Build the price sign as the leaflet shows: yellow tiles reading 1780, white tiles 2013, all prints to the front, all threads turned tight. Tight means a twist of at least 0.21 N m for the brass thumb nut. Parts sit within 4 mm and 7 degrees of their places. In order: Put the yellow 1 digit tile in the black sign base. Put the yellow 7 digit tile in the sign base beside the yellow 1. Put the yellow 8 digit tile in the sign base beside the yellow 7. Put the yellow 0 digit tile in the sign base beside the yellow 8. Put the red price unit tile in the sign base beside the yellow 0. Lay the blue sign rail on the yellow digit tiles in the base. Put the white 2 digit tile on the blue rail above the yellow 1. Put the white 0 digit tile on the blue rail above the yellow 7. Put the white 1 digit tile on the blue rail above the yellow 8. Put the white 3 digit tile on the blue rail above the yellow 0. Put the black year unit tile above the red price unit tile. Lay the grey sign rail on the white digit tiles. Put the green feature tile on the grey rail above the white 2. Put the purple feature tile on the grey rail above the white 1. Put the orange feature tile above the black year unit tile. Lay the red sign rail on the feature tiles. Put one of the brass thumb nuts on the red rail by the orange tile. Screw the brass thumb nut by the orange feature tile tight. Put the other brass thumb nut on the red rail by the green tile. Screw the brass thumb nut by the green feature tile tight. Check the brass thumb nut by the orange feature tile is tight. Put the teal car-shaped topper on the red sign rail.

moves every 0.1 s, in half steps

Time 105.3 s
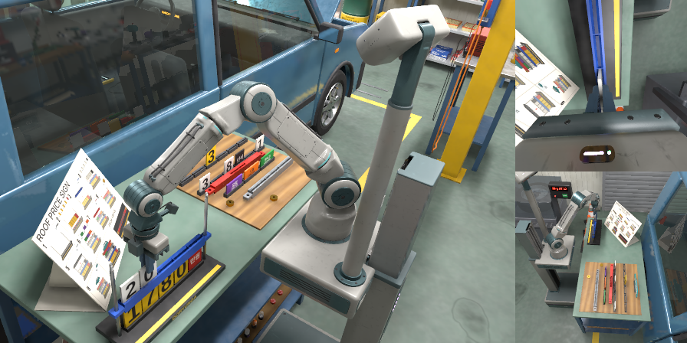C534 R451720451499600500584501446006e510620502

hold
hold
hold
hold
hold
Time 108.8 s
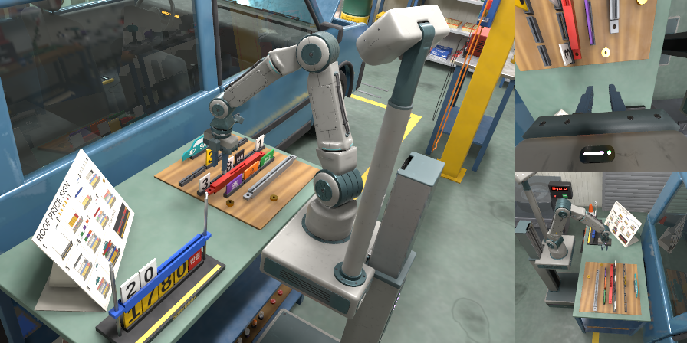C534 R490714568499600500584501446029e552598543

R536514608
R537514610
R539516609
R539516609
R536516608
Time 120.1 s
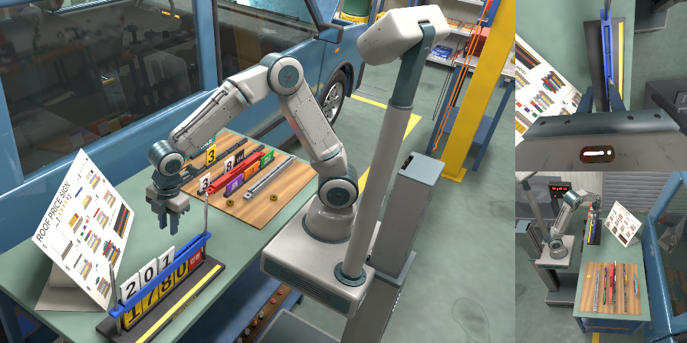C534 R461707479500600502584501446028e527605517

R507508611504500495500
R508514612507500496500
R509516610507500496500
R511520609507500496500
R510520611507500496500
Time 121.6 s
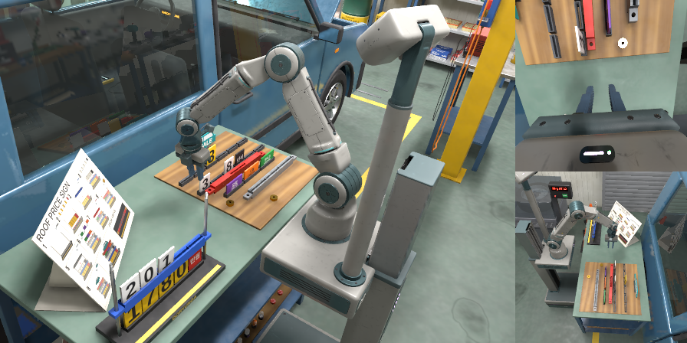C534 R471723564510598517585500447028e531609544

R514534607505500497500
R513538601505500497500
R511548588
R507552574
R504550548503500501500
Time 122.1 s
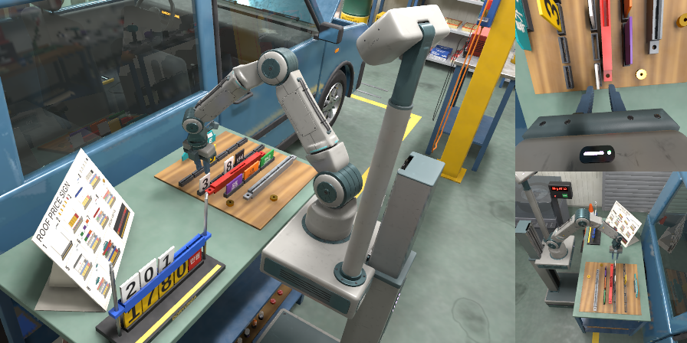C534 R474734589513597520584500446028e527617556

R504540523
R501522506
hold
hold
hold
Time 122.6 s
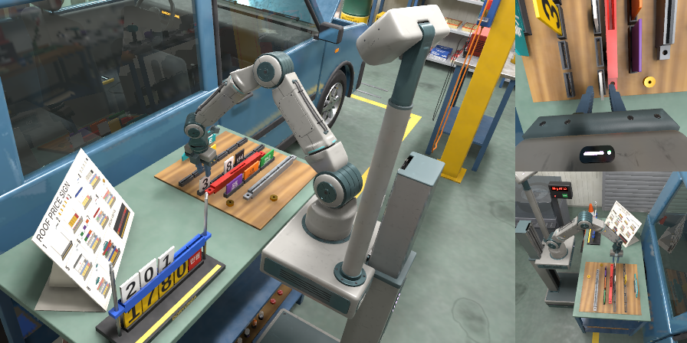C534 R474739592512597521585501447028e525620558

hold
R500504500
R500524500
R499546498
R499544498
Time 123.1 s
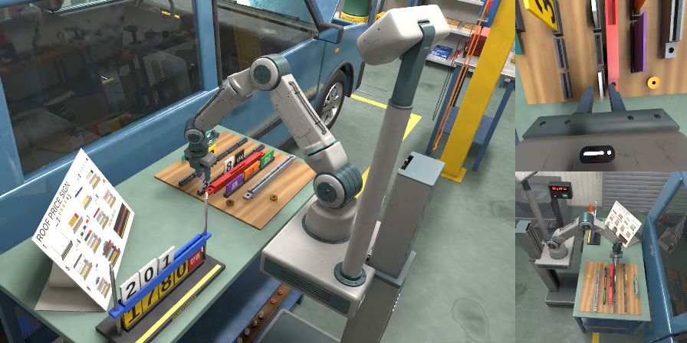C534 R474745591512597521585501447028e523622559

R500528500
R503512501
hold
R500502500
R500500500500500500472
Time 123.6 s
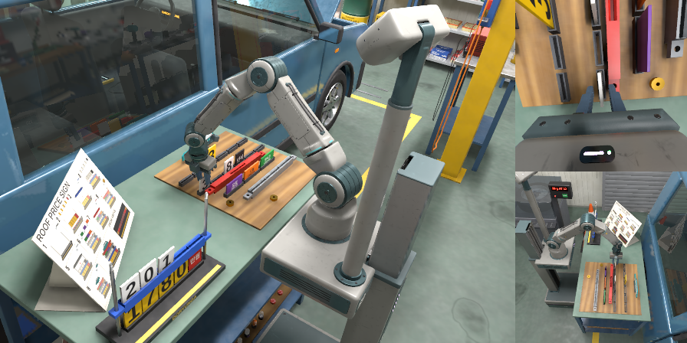C534 R474748592512597521585501447028e521625560

hold
hold
hold
R500496500
R500480500
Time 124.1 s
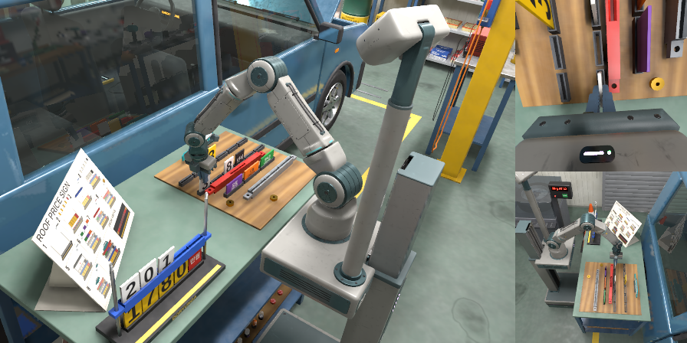C534 R474748592512597521585501447005e521625560

R499458498
R494434485
R490420466
R489424440e529458465
R489436419e520462459
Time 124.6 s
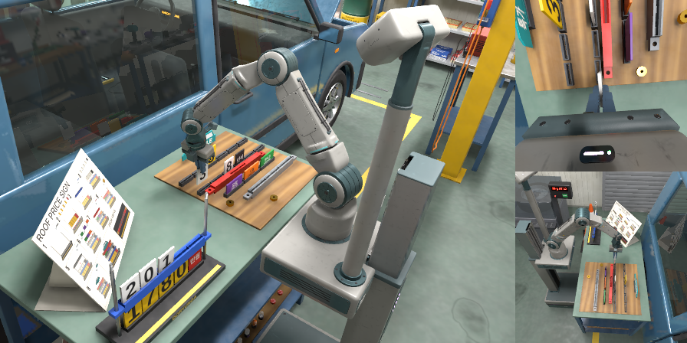C534 R472730583512597521585501447005e527616554

R488450406
R489456398
R490462397
R494466396
R493470394
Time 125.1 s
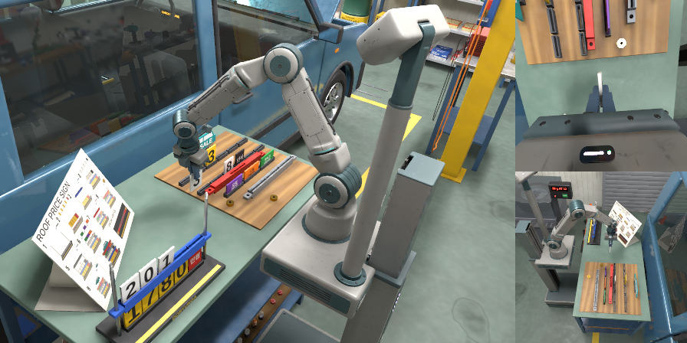C534 R469720556512597521585501447005e530608541

R493470394
R491472395
R492472397
R493474394
R495474393
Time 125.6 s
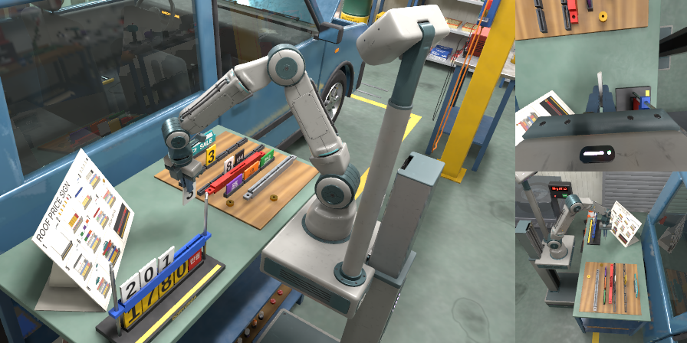C534 R467712529512597521585501447005e530605530

R497476394
R501480392
R503484391
R503488391
R505494391
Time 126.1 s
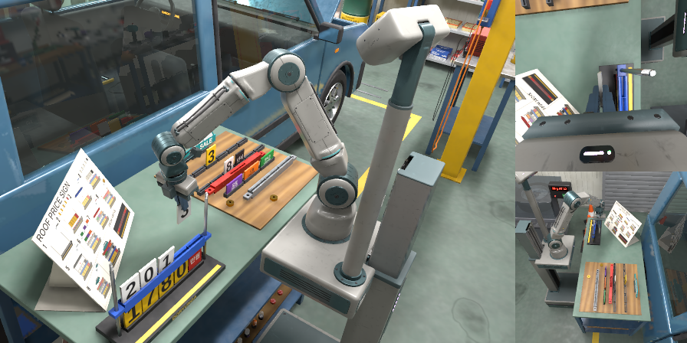C534 R467708500512597521585501447005e528604519

R506500393
R508512399500502500500
R508524413
R506532441
R503534469
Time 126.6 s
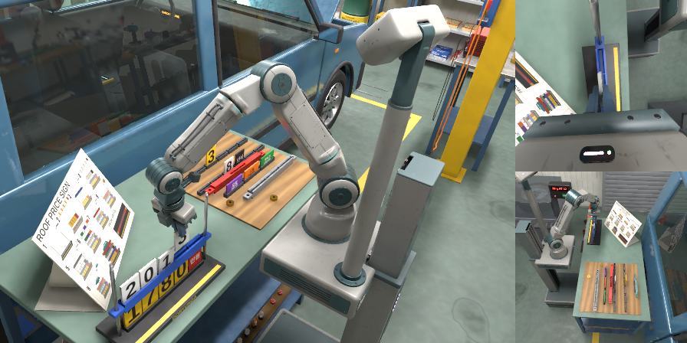C534 R469712479513597521584501446005e522609510

R500522488498500501500
hold
hold
hold
R498500501500500500508
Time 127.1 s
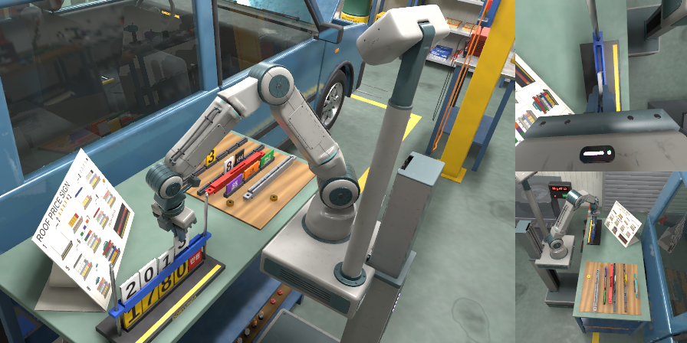C534 R469715478512597520584501446005e520610509

R499504498
R498508497
R497510495
R498510497
R500510500
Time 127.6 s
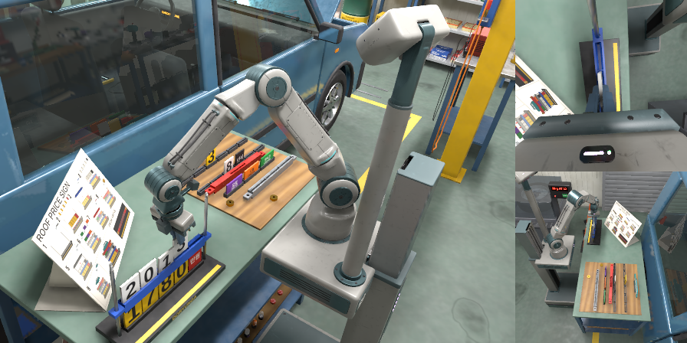C534 R468717477512597520584501446006e519611509

R501512502
R500512500
R500512500
R500510500
R501510502
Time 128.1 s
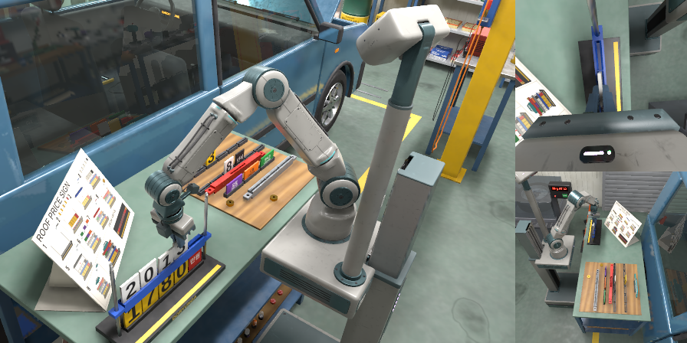C534 R468720477512597520584501446006e517612508

hold
hold
R500502500500500500508
hold
hold
R500502500500500500523
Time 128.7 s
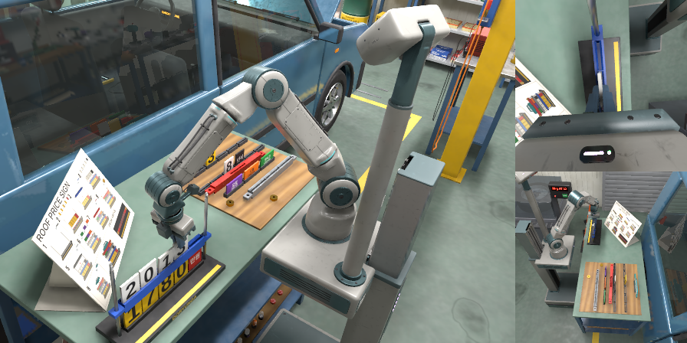C534 R468721477512597520584501446006e517612508

hold
R500498500
R501480502
R501458502
R501438518
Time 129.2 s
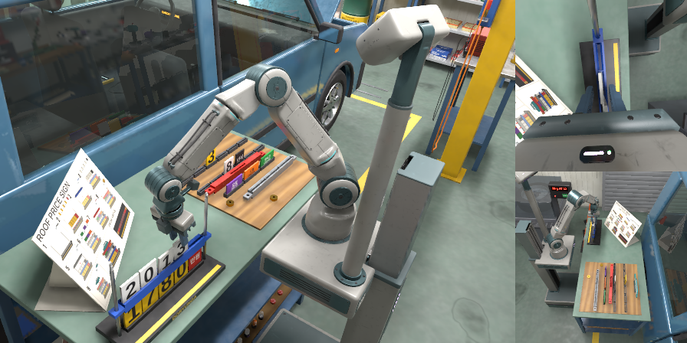C534 R468715477512597520584501446029e519611509

R501426538
R501440571
R501464596502500499500
R506486612
R509496614503500498500
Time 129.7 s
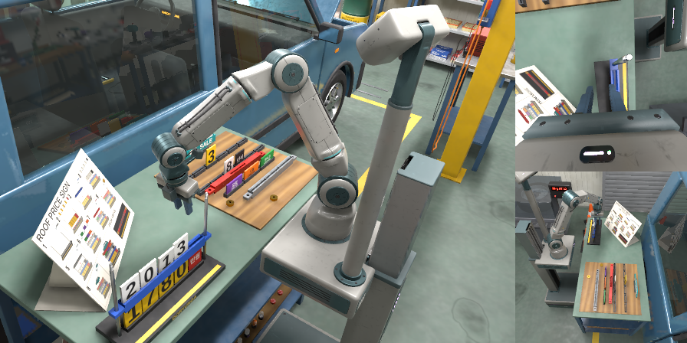C534 R469705499513597521584501446029e530603517

R514502614
R515506613503500498500
R518510614
R522512612503500498500
R526516612503500498500
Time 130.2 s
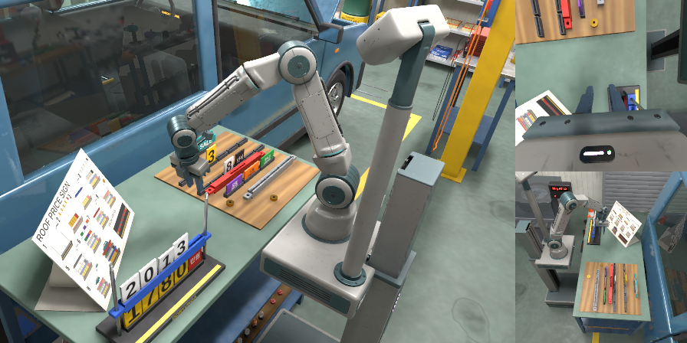C534 R474707526514596523584501446029e536600525

R527518609503500498500
R527518609503500498500
R529518608
R530518610503500498500
R530520610503500498500
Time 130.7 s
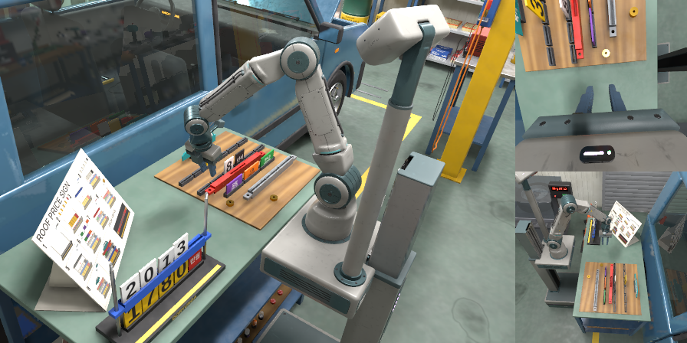C534 R482712557516595526584501446029e539600533

R529520608503498498500
R530520610503500498500e504510544
R530520610503500498500
R530522610503500498500
R529520608
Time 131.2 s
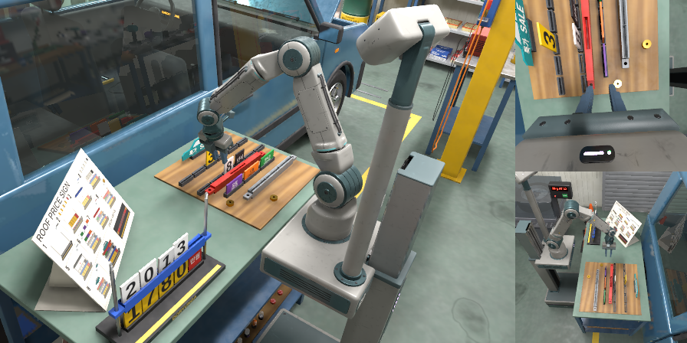C534 R490718585518594528584500446029e540603544

R529520608503500498500
R530522610503500498500
R530522610503500498500
R529524608
R530524607504500500500
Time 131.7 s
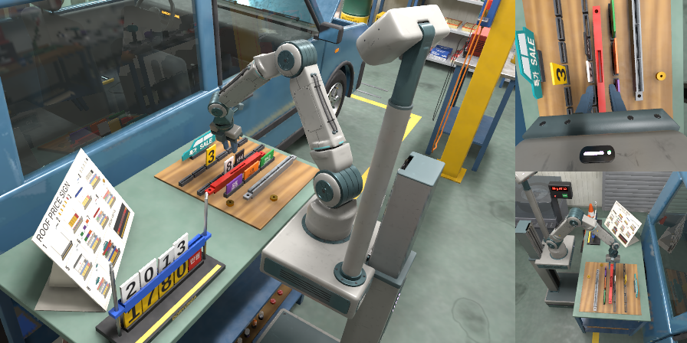C534 R498723613519593530584500446029e540609556

R529528605
R528532603
R526542595502500499500
R522552584
R515552558
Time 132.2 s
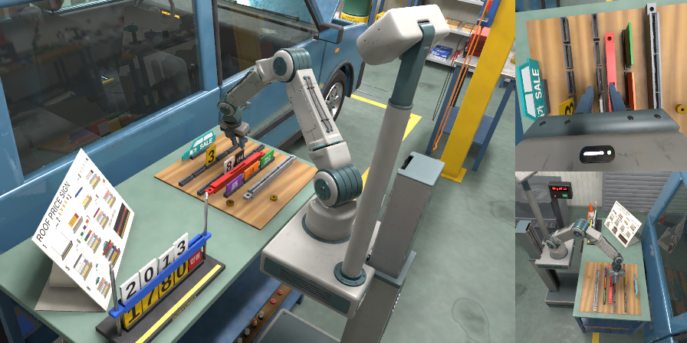C534 R505734638520593531584500446029e539620571

R509544532
R502528512
hold
hold
hold
hold
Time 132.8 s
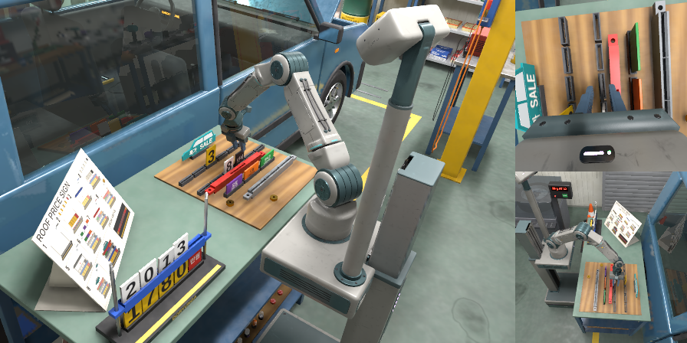C534 R505739641520593532584501446029e537625575

hold
R499524498
R501546497
R502548499
R500530500
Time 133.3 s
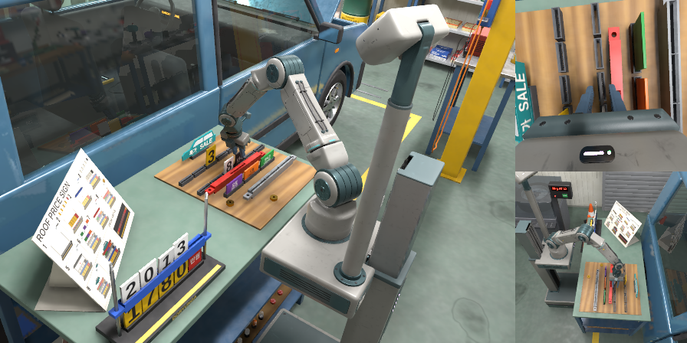C534 R505747641520593532584500446029e535628577

R500512500
R500504500
hold
R500500500500500500471
hold
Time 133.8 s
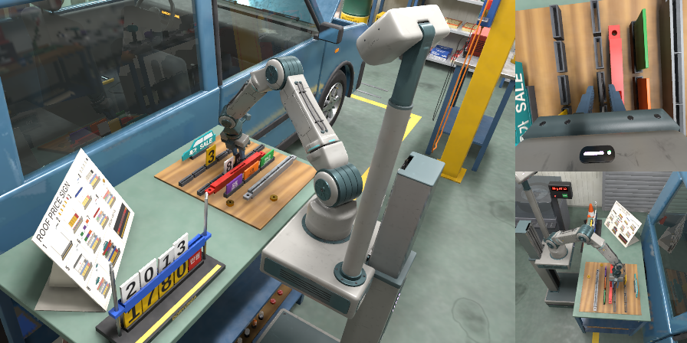C534 R505748640520593532584501446011e534629577

hold
hold
R500496500
R500478500
R503456501
R509430504
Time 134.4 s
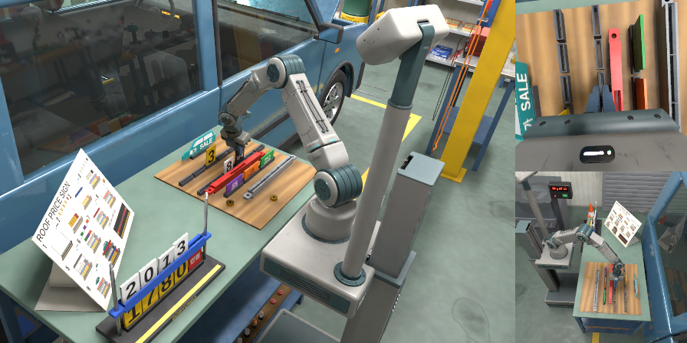C534 R505745641520593532584500446005e536627576

R515412503
R512410477
R504420442
R490440416
R479458402
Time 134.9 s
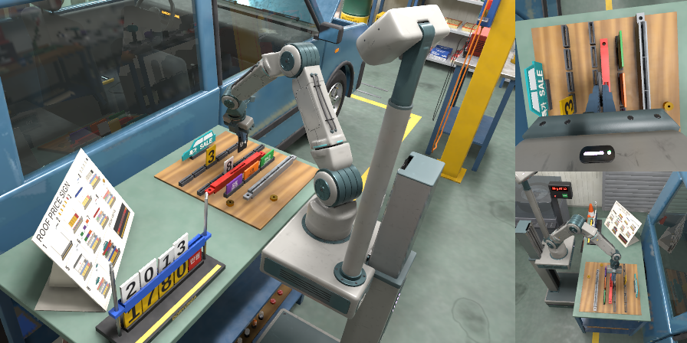C534 R507723631519593532584501446005e543613565

R471472395
R468476394
R468478394
R468480394
R468482394
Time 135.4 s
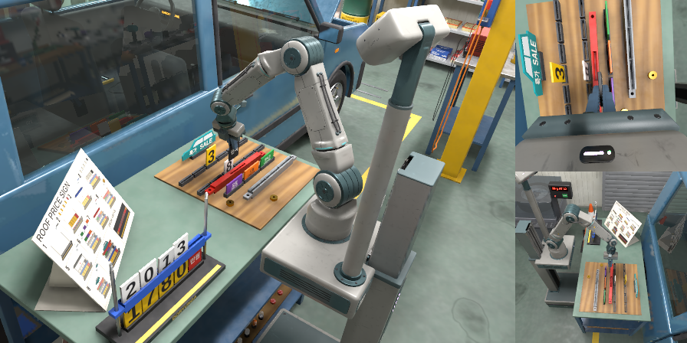C534 R499717604519593532584501446005e543604549

R466482395
R466482395
R466484395
R466484395
R465484393e495494471
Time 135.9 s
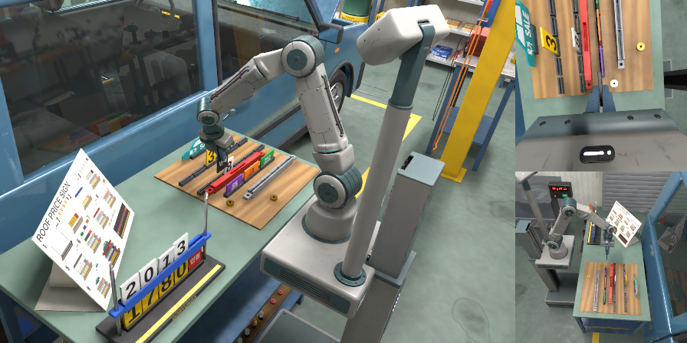C534 R490712576520593532584501446005e542601538

R465482393
R466482395
R466484395
R468486394
R468486394
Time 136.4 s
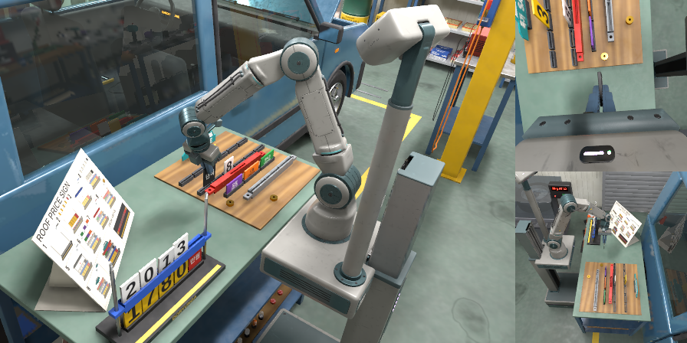C534 R481708549520593532584501446005e539600530

R470486393
R470488393
R471492392
R476496392
R481500389
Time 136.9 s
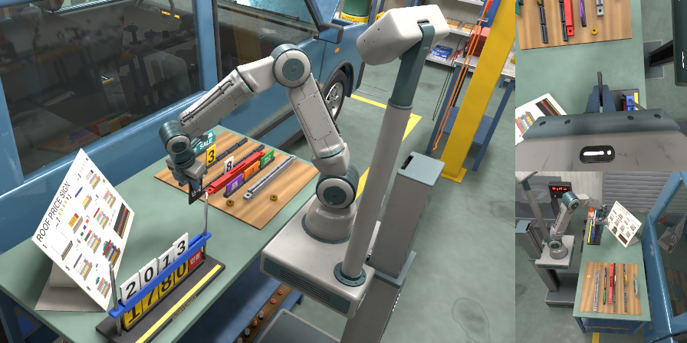C534 R473705521520593532584501446005e531603522

R490508389
R499516393
R513528405
R527538423
R532538450
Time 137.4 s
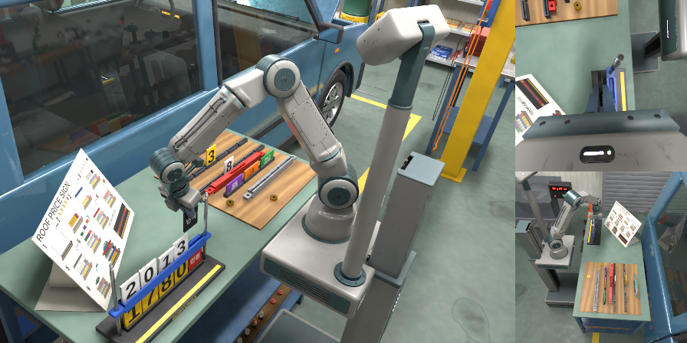C534 R474711495520593532584500446005e524607513

R527532475
R517518493
hold
hold
hold
R499502498500500500508
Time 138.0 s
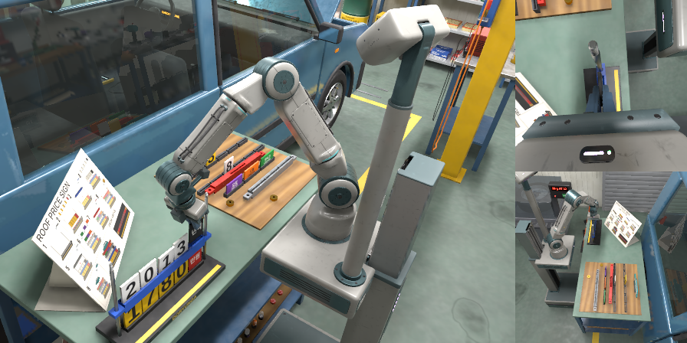C534 R477715491520593531584500446005e524607512

R498506497
R497508495
R497510495
R499510498
R500512500
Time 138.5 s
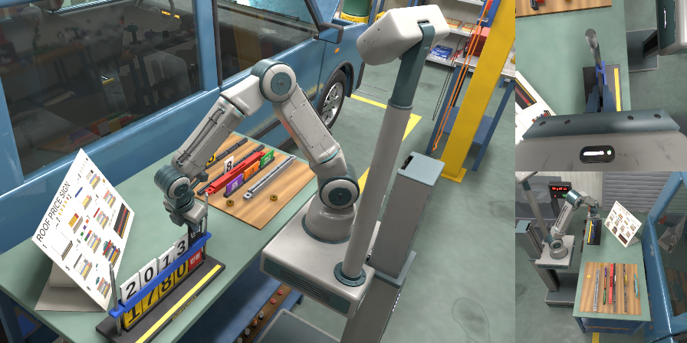C534 R477717490520593531584500446006e522609511

R501512502
R502512499
R502512499
R500512500
R500508500
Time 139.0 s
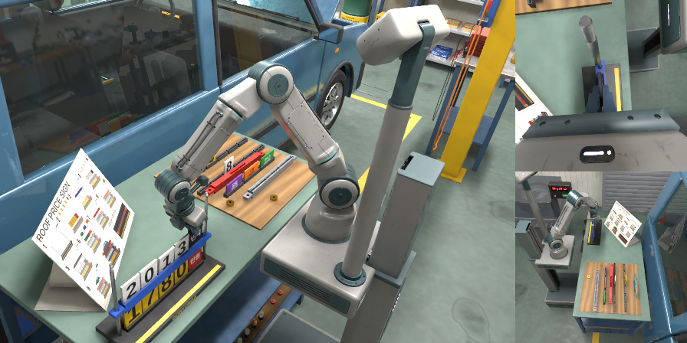C534 R477720490520593531584500446006e520610511

hold
R500502500
hold
hold
hold
